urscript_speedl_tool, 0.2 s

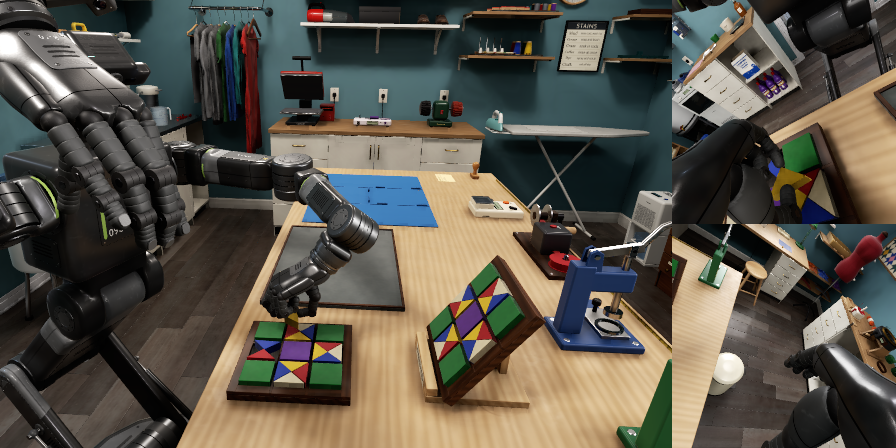R -175 123 335, 0 100 0, 91 0 -42, 96, tips 15 -12 123, 21 106 124, 4 106 125, -13 107 122, -28 104 102. L -79 478 719, -4 100 0, 99 4 12, 11, tips 17 -27 107, 18 -64 109, 6 -43 68, -10 -41 61, -22 -41 55. Camera 540, 1 36 93, 100 -2 0

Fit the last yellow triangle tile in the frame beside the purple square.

speedl(in_tool([-0.002, 0.001, 0.001, 0.00, 0.00, 0.00]), a=5) # right
rq_move(0) # right
set_thumb([0.000, 0.000, 0.000]) # right
set_index([0.000, 0.000, 0.000]) # right
set_middle([0.000, 0.000, 0.000]) # right
set_ring([0.000, 0.000, 0.000]) # right
set_little([0.000, 0.000, 0.000]) # right
speedl(in_tool([-0.143, -0.089, 0.043, 0.00, 0.04, 0.46]), a=5) # left
rq_move(234) # left
set_thumb([0.000, 0.000, 0.000]) # left
set_index([0.000, 0.000, 0.000]) # left
set_middle([0.000, 0.000, 0.000]) # left
set_ring([0.000, 0.000, 0.000]) # left
set_little([0.000, 0.000, 0.000]) # left
